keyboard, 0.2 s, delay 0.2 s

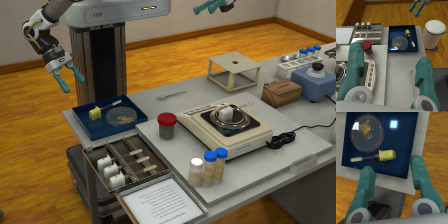R -278 529 999, 56 79 -27, -59 15 -79, 49. L 127 322 1135, -76 38 -53, -43 30 85, 72. Camera 657, 2 53 85, 100 -3 0

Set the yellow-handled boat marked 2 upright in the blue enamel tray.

-
